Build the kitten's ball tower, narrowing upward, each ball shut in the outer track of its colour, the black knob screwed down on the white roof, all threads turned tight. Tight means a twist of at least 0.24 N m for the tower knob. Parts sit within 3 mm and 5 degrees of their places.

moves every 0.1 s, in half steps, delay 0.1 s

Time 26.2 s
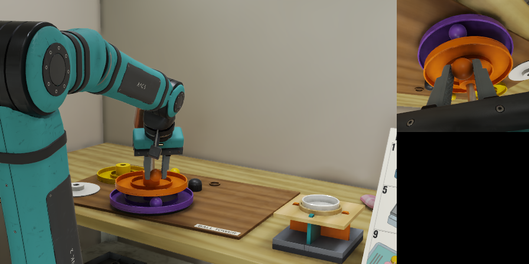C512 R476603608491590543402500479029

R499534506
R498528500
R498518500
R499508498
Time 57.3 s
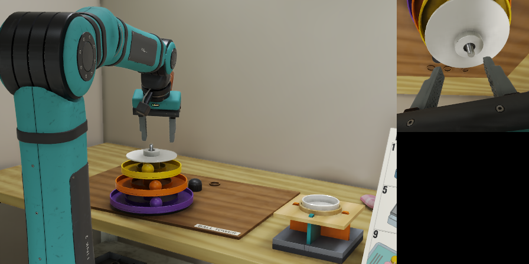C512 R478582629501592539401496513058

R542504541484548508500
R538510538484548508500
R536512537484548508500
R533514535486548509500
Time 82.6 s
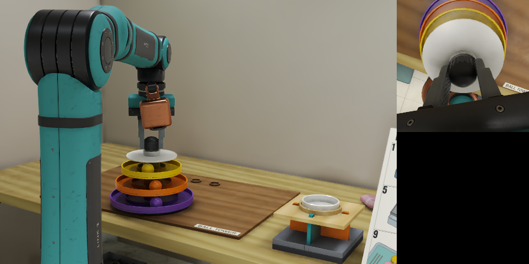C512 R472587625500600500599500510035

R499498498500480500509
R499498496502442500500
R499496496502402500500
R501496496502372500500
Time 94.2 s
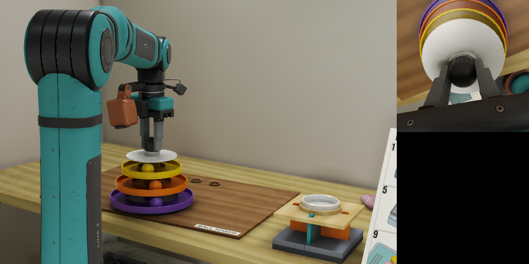C512 R472588625500600500560500420034

R499496498498652500500
R499496498498654500500
R499496498498652500500
R499496498498652500500
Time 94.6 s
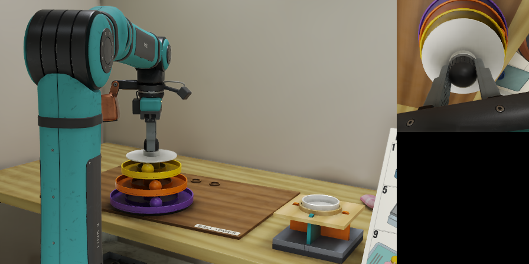C512 R472588625500600501482500402034

R500496498498652500500
R500496498498654501500
R500498498498654501500
R500498498498654501500
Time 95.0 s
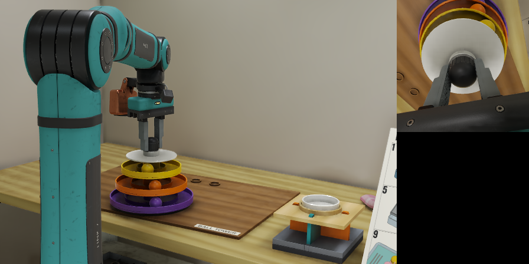C512 R472588625500600501416500446034

R499500496498652501500
R499500496500652502500
R499502496500652502500
R500504498500654502500
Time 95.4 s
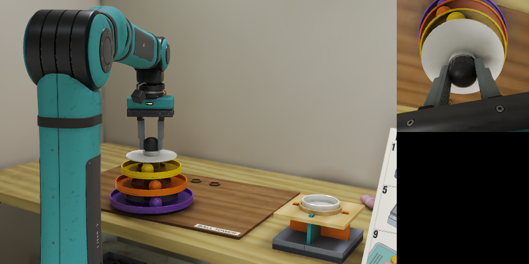C512 R472588625501600500403500524034

R500504498500654502500
R500506498500654502500
R500506498500652502500
R500506498500652502500
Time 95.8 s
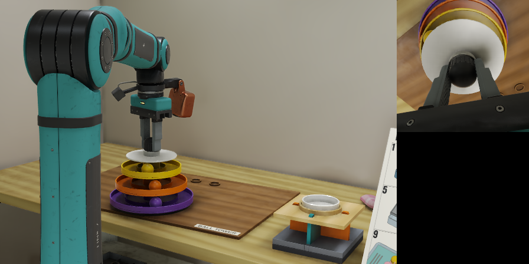C512 R472588625500600500451500587034

R500506498500650502500
R501506496500642502500
R501506496500628500500
R501506496500608500500
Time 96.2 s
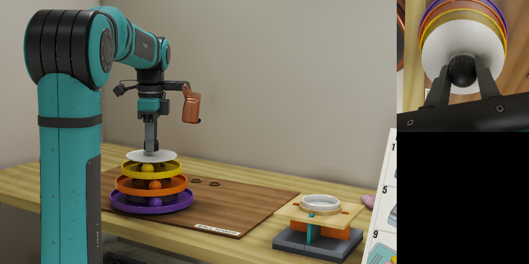C512 R472588625500600500526500597034

R501506496500592500500
R501506496500574500500
R501506496500560500500
R501506496500546500500
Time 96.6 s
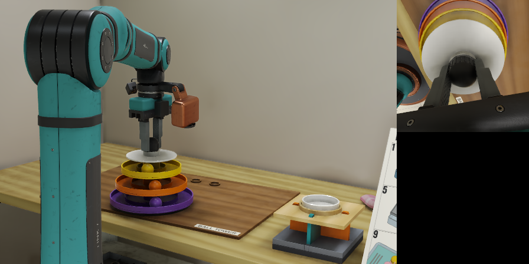C512 R472588625500600500565500576034

R501506496500536500500
R501506496500524500500
hold
hold
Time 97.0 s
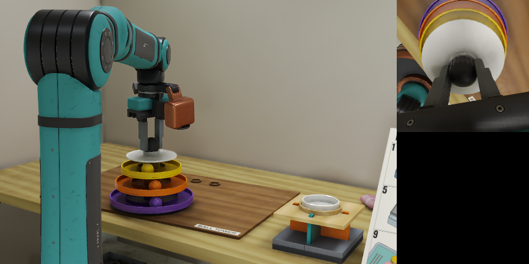C512 R472588625500600500575500566034

hold
hold
R501502496
R499498496500502500536
R499496496
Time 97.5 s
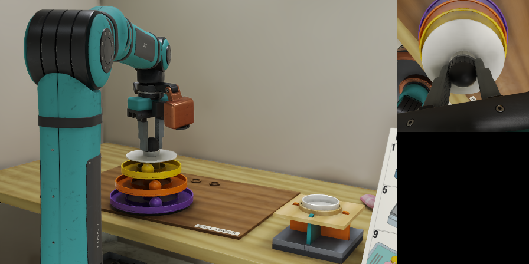C512 R472588625500600500576500565045

hold
R499494498
R500494498
R500480498
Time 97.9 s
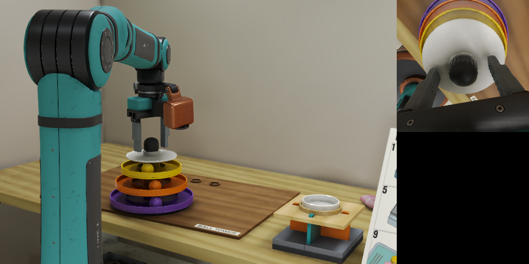C512 R472588625500600500576500564070

R499462496
R498434489
R497414479
R495406453
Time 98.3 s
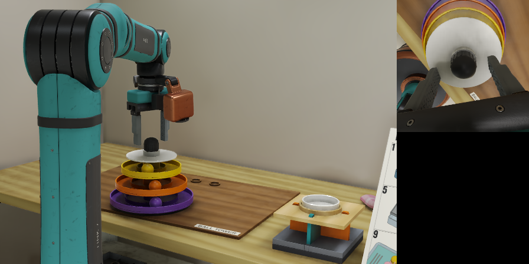C512 R472581624500600500576500564070

R491412426
R486430404
R486450396
R487468408
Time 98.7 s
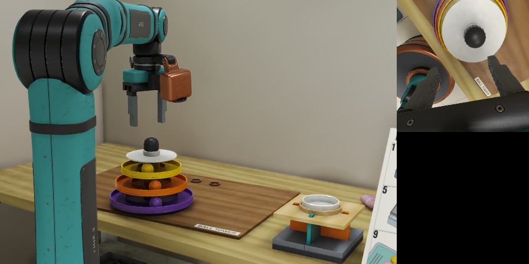C512 R470569612500600500576500564070

R490482428
R493490453
hold
hold
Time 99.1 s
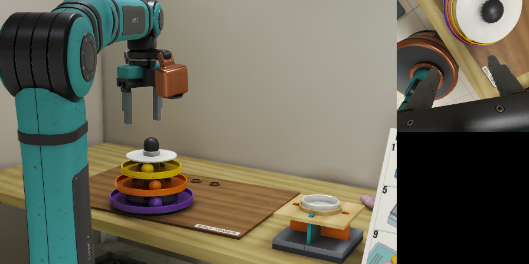C512 R469567603500600500576500564070

hold
hold
hold
hold
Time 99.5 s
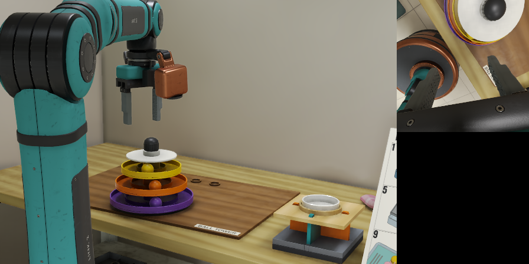C512 R469567603500600500576500564070

hold
hold
hold
hold
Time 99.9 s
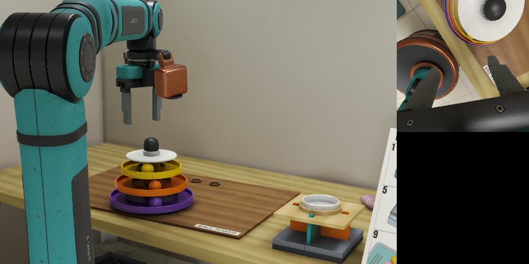C512 R469567603500600500576500564070

done
